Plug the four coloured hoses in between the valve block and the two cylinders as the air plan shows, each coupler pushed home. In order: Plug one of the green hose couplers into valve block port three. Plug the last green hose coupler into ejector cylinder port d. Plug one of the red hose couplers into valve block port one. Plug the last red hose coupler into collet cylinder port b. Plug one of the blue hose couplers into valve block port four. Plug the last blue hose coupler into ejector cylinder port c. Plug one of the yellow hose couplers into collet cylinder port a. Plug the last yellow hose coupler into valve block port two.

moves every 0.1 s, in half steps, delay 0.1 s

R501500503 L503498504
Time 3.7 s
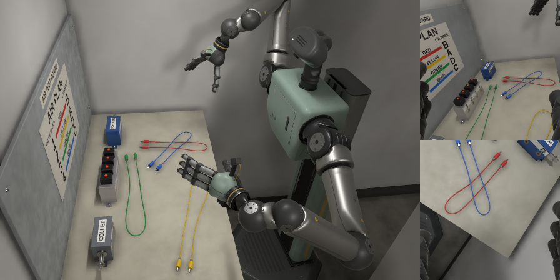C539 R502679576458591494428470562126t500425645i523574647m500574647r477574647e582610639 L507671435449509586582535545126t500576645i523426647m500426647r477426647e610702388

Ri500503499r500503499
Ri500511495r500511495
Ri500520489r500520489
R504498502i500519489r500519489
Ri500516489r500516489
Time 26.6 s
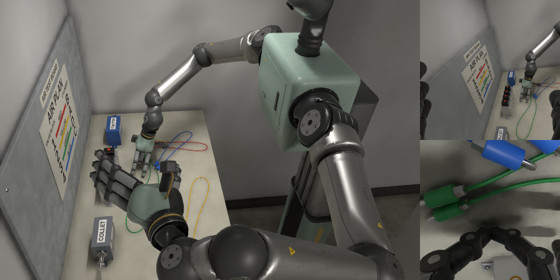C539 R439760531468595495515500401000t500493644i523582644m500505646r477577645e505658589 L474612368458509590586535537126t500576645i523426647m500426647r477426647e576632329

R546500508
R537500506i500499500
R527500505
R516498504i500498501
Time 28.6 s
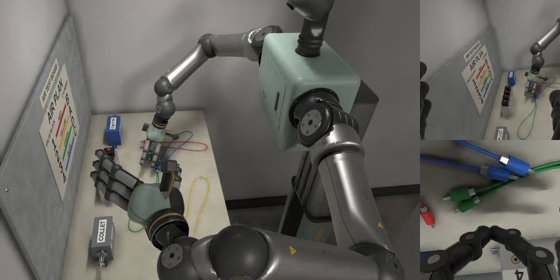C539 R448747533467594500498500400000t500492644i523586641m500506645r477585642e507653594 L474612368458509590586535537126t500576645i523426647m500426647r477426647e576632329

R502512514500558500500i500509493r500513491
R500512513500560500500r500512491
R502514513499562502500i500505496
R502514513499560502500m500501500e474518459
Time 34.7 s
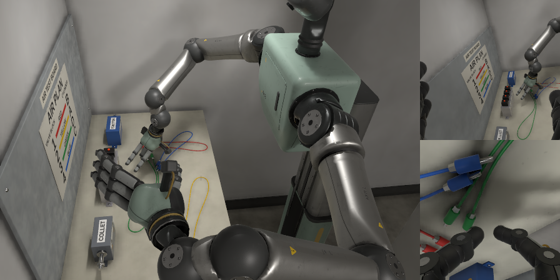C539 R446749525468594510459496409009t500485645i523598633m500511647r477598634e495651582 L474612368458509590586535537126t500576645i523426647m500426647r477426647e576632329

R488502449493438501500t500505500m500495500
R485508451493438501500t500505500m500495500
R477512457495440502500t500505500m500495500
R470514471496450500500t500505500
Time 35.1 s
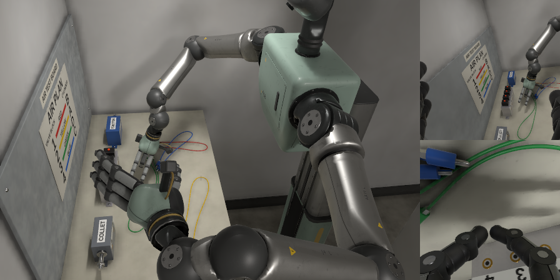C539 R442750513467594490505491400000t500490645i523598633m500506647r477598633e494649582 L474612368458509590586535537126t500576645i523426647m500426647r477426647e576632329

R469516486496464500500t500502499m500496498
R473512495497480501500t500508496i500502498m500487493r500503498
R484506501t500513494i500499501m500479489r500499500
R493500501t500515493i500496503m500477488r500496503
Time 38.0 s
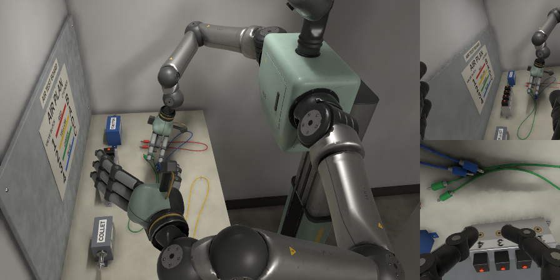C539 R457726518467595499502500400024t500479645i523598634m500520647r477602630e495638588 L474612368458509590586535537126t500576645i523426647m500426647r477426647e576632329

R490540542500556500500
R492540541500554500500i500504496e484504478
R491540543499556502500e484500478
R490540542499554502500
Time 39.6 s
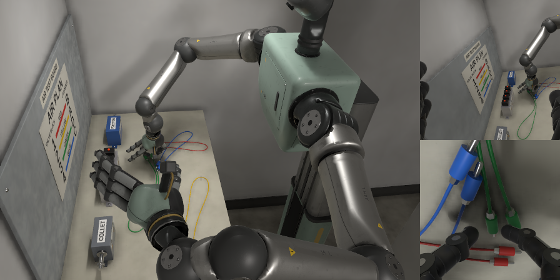C539 R451755539491595531404500471024t500479645i523602629m500520647r477602630e486646571 L474612368458509590586535537126t500576645i523426647m500426647r477426647e576632329

hold
R502500501
R500504500500498500500
R497508501
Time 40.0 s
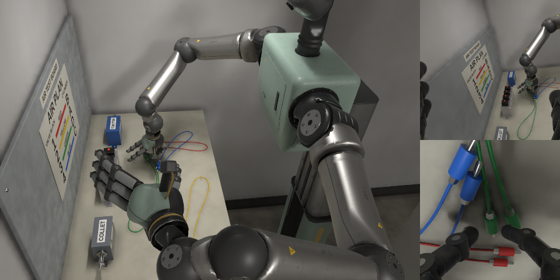C539 R451756539491595531404500471024t500479645i523603629m500520647r477602630e486647571 L473612368458509590586535537126t500576645i523426647m500426647r477426647e576632329

R499510502500498500500
R501510503
R501510503499498502500
R501512503
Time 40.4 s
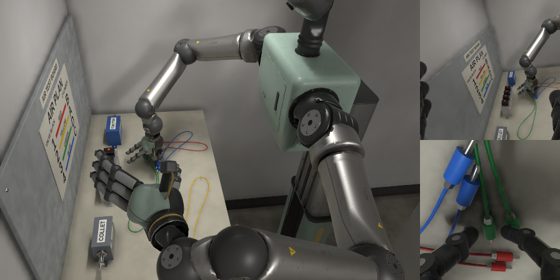C539 R450758539490595531405500469022t500479645i523603629m500518646r477602630e486648570 L474612368458509590586535537126t500576645i523426647m500426647r477426647e576632329

R503498504500500500500
hold
hold
hold
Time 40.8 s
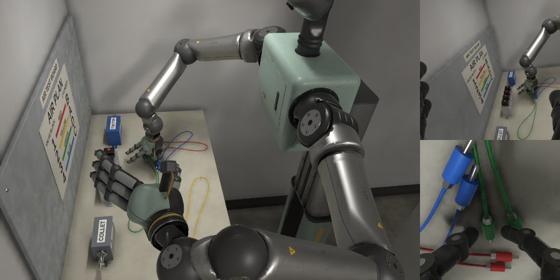C539 R450758539490595531405500469023t500479645i523603629m500519646r477602630e486648570 L473612368458509590586535537126t500576645i523426647m500426647r477426647e576632329

hold
hold
R502474501
R502456501e493470505
Re490472497
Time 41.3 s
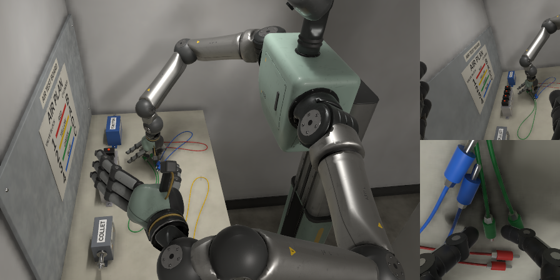C539 R450754539490595531405499469024t500479645i523603629m500519647r477602630e486644571 L473612368458509590586535537126t500576645i523426647m500426647r477426647e576632329

R503496504
hold
R502502501
hold
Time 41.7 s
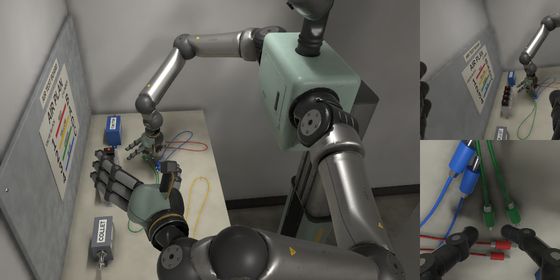C539 R450753539490595531405500469024t500479645i523603629m500519647r477602630e485643571 L474612368458509590586535537126t500576645i523426647m500426647r477426647e576631329

hold
hold
R503504504500498500500
R503508504
R504510502
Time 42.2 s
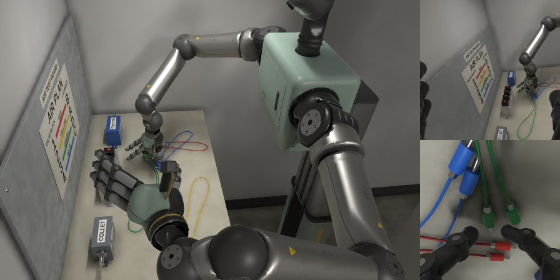C539 R450754539490595531405500468024t500479645i523603629m500519647r477602630e485644571 L474612368458509590586535537126t500576645i523426647m500426647r477426647e576631329

R502510501
R501510503
R503510504
R503510504
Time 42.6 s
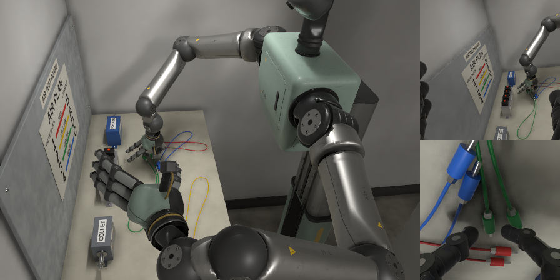C539 R450756539490595531405500469024t500479645i523603629m500519647r477602630e485645570 L473612368458509590586535537126t500576645i523426647m500426647r477426647e576631329

R504512502500498500500
R502512501
R501510503
R501508503
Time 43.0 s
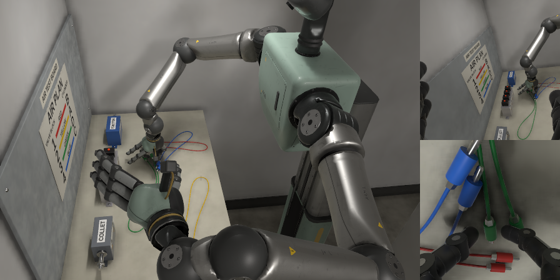C539 R451758539490595531405500468023t500479645i523603629m500519646r477602630e485646569 L474612368458509590586535537126t500576645i523426647m500426647r477426647e576631329

R501510503
R502508501
R502498501
Rm500503501
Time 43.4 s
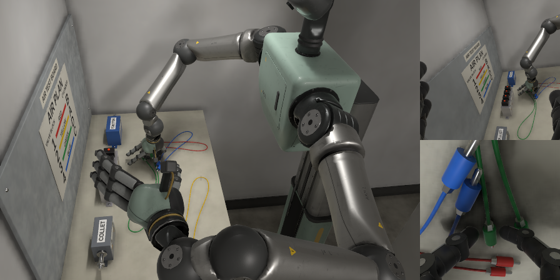C539 R451760539489594531405500468022t500479645i523603629m500518646r477602630e485647569 L474612368458509590586535537126t500576645i523426647m500426647r477426647e576631329

hold
hold
hold
hold
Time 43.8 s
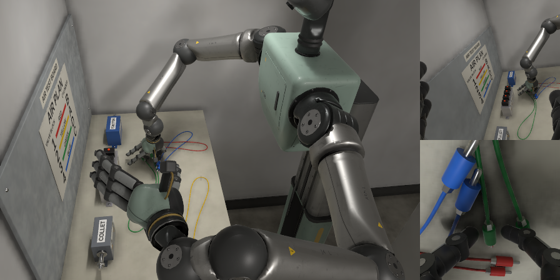C539 R450760539489594531405500468024t500479645i523603629m500520647r477602630e485647569 L473612368458509590586535537126t500576645i523426647m500426647r477426647e576631329

hold
hold
hold
R502498501
R503498499
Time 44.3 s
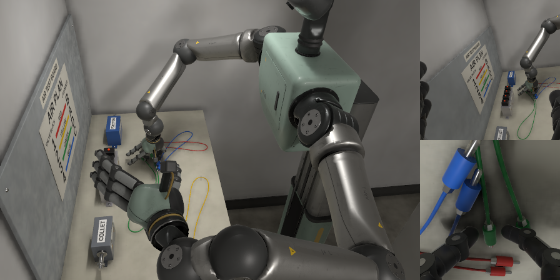C539 R451760539489594531405500468024t500479645i523603629m500520647r477602630e485647569 L473612368458509590586535537126t500576645i523426647m500426647r477426647e576631329

R504498497
R503500499
hold
hold
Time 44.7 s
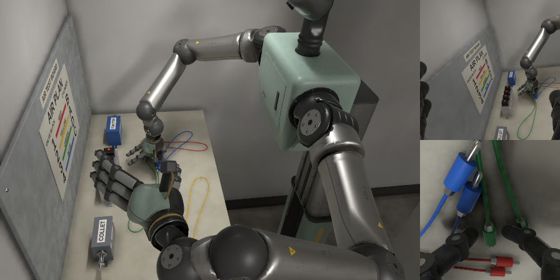C539 R451760538489594531405500468024t500479645i523603629m500520647r477602630e485647569 L474612368458509590586535537126t500576645i523426647m500426647r477426647e576631329

Rm500499500
Rt500503500m500497500
Rt500505500m500495500
Rt500505500m500495500
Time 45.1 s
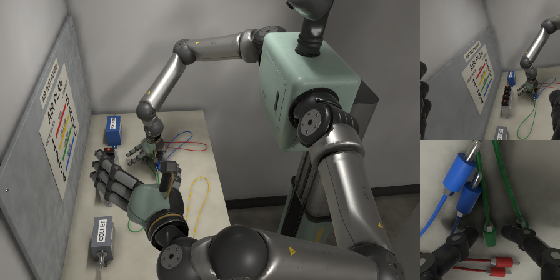C539 R451760538489595531405500468021t500480645i523603629m500519647r477602630e485647569 L473612368458509590586535537126t500576645i523426647m500426647r477426647e576631329

Rt500505500m500495500
Rt500505500m500495500
Rt500505500m500495500
Rt500503500m500494500
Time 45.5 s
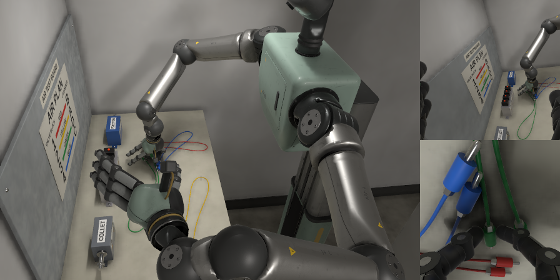C539 R451760538489594531405500468011t500485645i523603629m500513647r477602630e485647569 L474612368458509590586535537126t500576645i523426647m500426647r477426647e576631329

Rt500504498i500499501m500493497
Rt500509495i500495505m500485492r500497502
Rt500515493i500494505m500478488r500494505
Rt500514494i500494505m500481491r500492506
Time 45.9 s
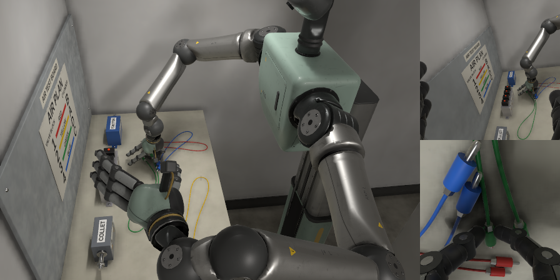C539 R451760538489594531405500468006t500487645i523600631m500510646r477599632e485647569 L474612368458509590586535537126t500576645i523426647m500426647r477426647e576631329

Rt500509496i500494505m500488495r500495504
Rt500505498i500494505m500494498r500499500
Ri500497502m500494498r500504497
Ri500501499r500505496
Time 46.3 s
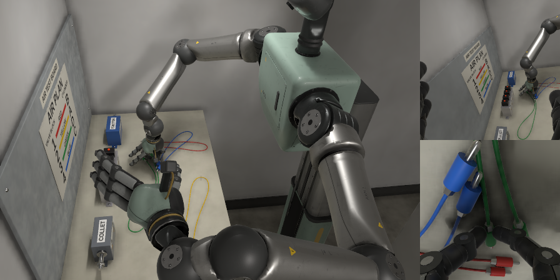C539 R451759538489594531405500468006t500487644i523593637m500511646r477591639e485647569 L474612368458509590586535537126t500576645i523426647m500426647r477426647e576631329

hold
Rt500504498i500506496r500505496
hold
hold
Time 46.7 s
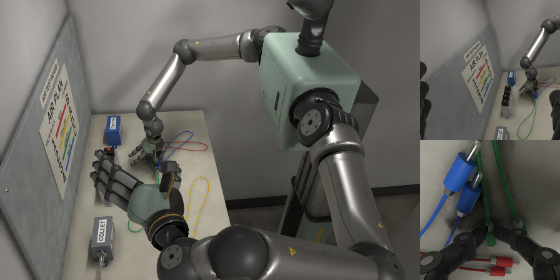C539 R451759538489594531405500468007t500487644i523594637m500511646r477592638e485647569 L474612368458509590586535537126t500576645i523426647m500426647r477426647e576631329

hold
hold
hold
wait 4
R504490502
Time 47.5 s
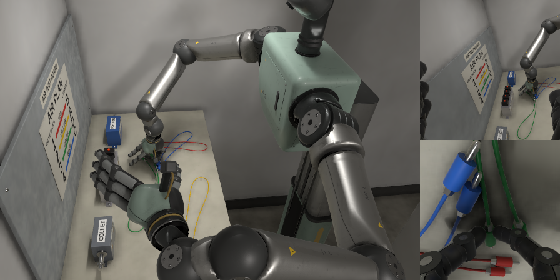C539 R451759538489594531405500468006t500487644i523597634m500511646r477593637e485647569 L474612368458509590586535537126t500576645i523426647m500426647r477426647e576631329

R504478502500498500500
R501464498499486502500t500504499r500504497
R500456491499470502500t500503499i500499501m500496498
R498458478499452502500t500504499m500495498r500502498
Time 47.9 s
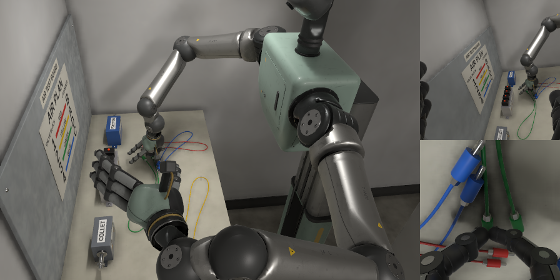C539 R451753537485595529410499457000t500490643i523597634m500505644r477595635e486643572 L473612368458509590586535537126t500576645i523426647m500426647r477426647e576631329

R503510508500510500500t500499502i500506495m500501502r500507494
Rt500501502m500500502
R503514508m500499502
Rt500504501m500498501
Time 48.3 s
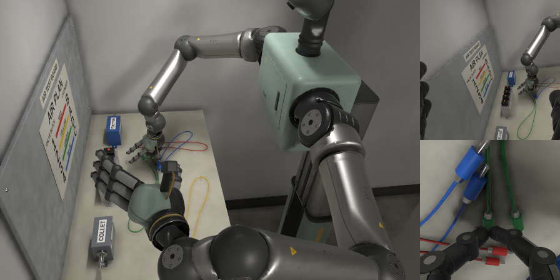C539 R451754537487595530408499461000t500490645i523602630m500506647r477602630e486645571 L473612368458509590586535537126t500576645i523426647m500426647r477426647e576631329

Rt500503499m500496498
R505498503500502500500t500504498m500494497
R505500503500510500500t500498499m500500498
R504502502500516500500t500491500m500509500
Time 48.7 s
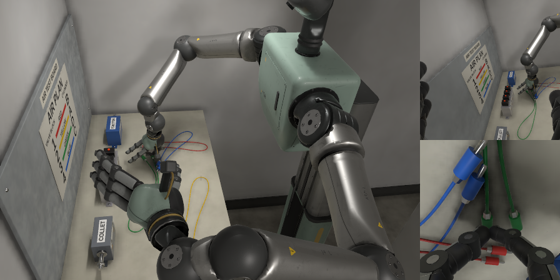C539 R451754537488594531406499466000t500490645i523602630m500506646r477602630e486645571 L474612368458509590586535537126t500576645i523426647m500426647r477426647e576631329

R502502501500518500500t500488500m500514500
R502502501500514500500
R502500501500508500500t500493500
hold
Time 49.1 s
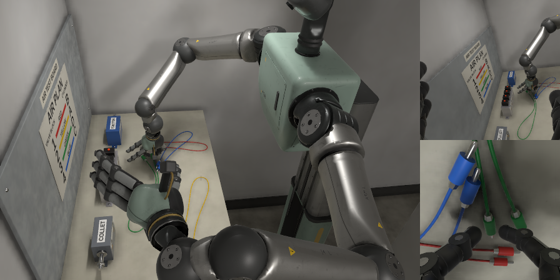C539 R451755537491594532404500474021t500480645i523602630m500519646r477602630e485646569 L473612368458509590586535537126t500576645i523426647m500426647r477426647e576631329

hold
hold
R501500503500498500500
R502504505500496500500
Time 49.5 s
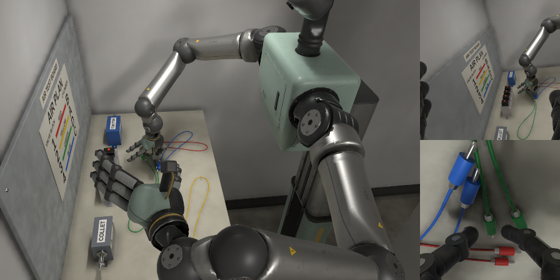C539 R451755537491594532404500473024t500478645i523602630m500520646r477602630e485646569 L474612368458509590586535537126t500576645i523426647m500426647r477426647e576631329

R501508507498494499500
R501510507498494499500
R501510507500494500500
R502510505
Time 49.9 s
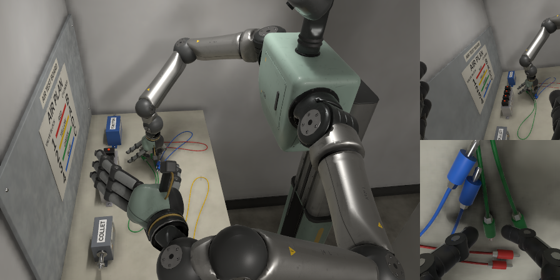C539 R451757538490595531405500469024t500478645i523602630m500520646r477602630e486647570 L474612368458509590586535537126t500576645i523426647m500426647r477426647e576631329

R503510504500498500500
R503510504
R501510503
R502510501
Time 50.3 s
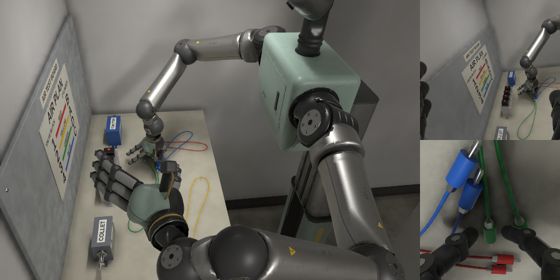C539 R451759539490595531405500468024t500478645i523602630m500520646r477602630e486648569 L473612368458509590586535537126t500576645i523426647m500426647r477426647e576631329

R502508501e496500491
R501508503
R501498503
hold
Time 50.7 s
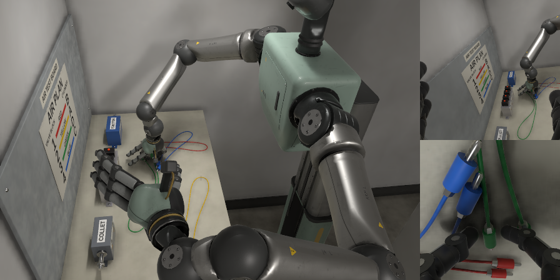C539 R451760538490595531405500468024t500478645i523602630m500519646r477602630e486648569 L474612368458509590586535537126t500576645i523426647m500426647r477426647e576631329

R501500503
hold
hold
hold
Rt500501500
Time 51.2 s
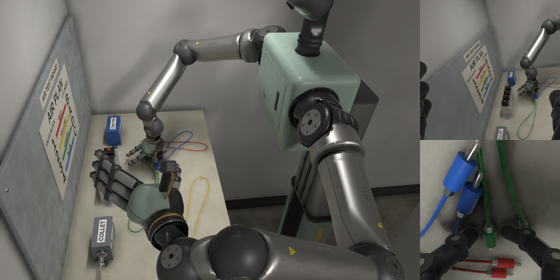C539 R451760538490595531405500468024t500478645i523602630m500519646r477602630e486648569 L474612368458509590586535537126t500576645i523426647m500426647r477426647e576631329

Rt500504500m500496500
Rt500505500
Rm500496500
Rt500505500m500496500
Rt500505500m500496500
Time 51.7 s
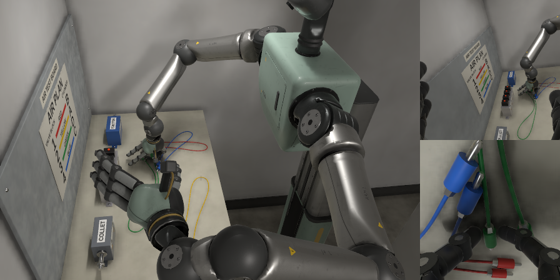C539 R451760538490595531405500468015t500483645i523602630m500515646r477602630e486648569 L474612368458509590586535537126t500576645i523426647m500426647r477426647e576631329

Rm500496500
Rt500499500m500499500
Rt500504498i500499500m500493497
Rt500510496i500496503m500485493r500497503
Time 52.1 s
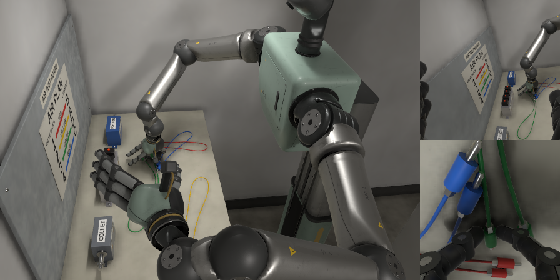C539 R451760538490595531405500468011t500485645i523602630m500513646r477602630e486648569 L474612368458509590586535537126t500576645i523426647m500426647r477426647e576631329

Rt500515494i500494505m500479490r500493506
Rt500514494i500494505r500493506
Rt500510496i500494505m500486494r500493506
Rt500505498i500493505m500492497r500493505
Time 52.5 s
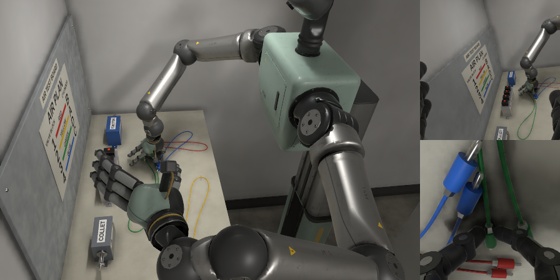C539 R451760538490595531405500468008t500486644i523594636m500512646r477594637e486648569 L474612368458509590586535537126t500576645i523426647m500426647r477426647e576631329

Ri500493504r500494504
Ri500493504r500495503
R501490503t500506498i500493504r500495503
R502478501500498500500i500493504r500495503
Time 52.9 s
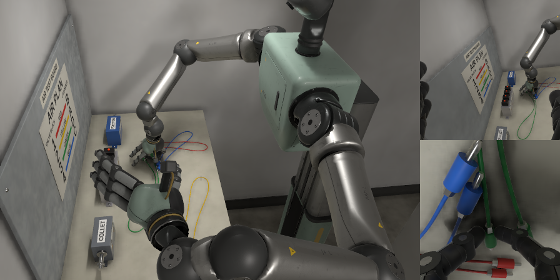C539 R451760538490595531405500468009t500486645i523587641m500512646r477588640e486647569 L473612368458509590586535537126t500576645i523426647m500426647r477426647e576631329

R501464498499486502500i500493504r500495503
R501456494499470502500i500494503m500492497
R498456478499454502500
R495466466498444504500
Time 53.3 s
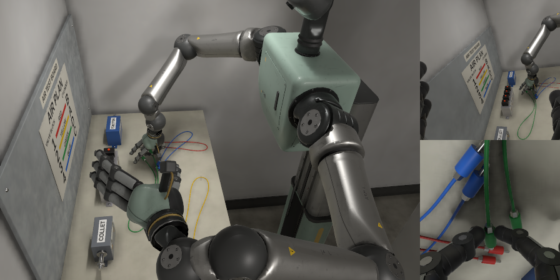C539 R450751536482595527414499449009t500486645i523579645m500512646r477583643e486642573 L474612368458509590586535537126t500576645i523426647m500426647r477426647e576631329

R493478458498438504500t500507497i500498501m500491496
R490486454496436503500t500508497m500488496r500499500
R486490452496436503500t500510496i500499500m500486494
R488496453496438503500t500511495m500484493r500499500e502486510
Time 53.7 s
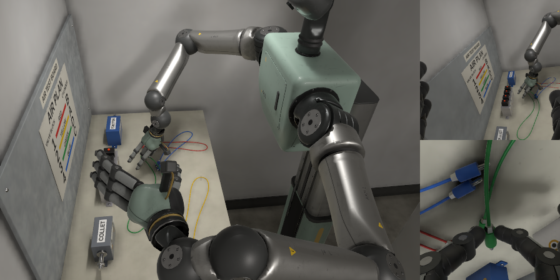C539 R447748525470595513447496415008t500486645i523577645m500512646r477582643e487639577 L474612368458509590586535537126t500576645i523426647m500426647r477426647e576631329

R487500455495438502500t500512495m500482492r500497501e501484507
R483502455495436502500t500514494m500480491
R476508459495436502500r500497501
R472512467496440500500
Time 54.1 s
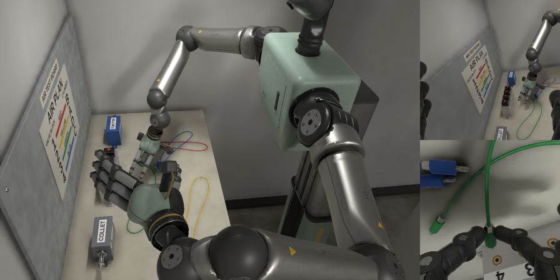C539 R443749514467594495492492401007t500487644i523577645m500511646r477579644e487637578 L474612368458509590586535537126t500576645i523426647m500426647r477426647e576631329

R468514479496448500500m500480490
R467514490496462500500
R475510496497480501500
R485504499t500512495m500483492
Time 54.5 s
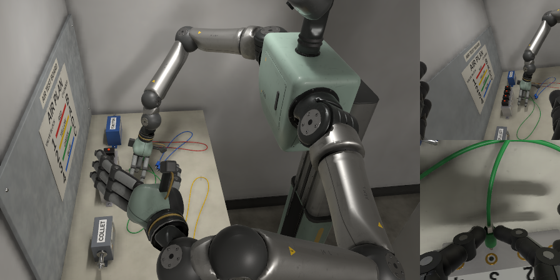C539 R436752511470594483521490403007t500487644i523577645m500511646r477578645e487638576 L473612368458509590586535537126t500576645i523426647m500426647r477426647e576631329

Rt500508497m500489496r500499501
R499498502500500500500t500506498m500492497
hold
hold
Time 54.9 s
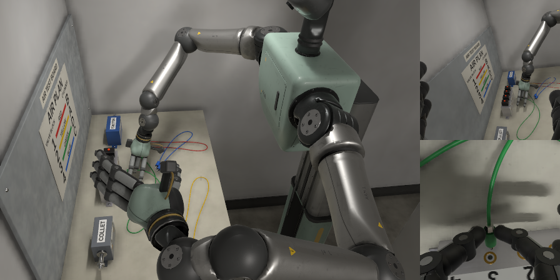C539 R435752510471594483521490403008t500486645i523577645m500512646r477577646e486638576 L474612368458509590586535537126t500576645i523426647m500426647r477426647e576631329

hold
R499500502
R495500502
R491498500
R490498502
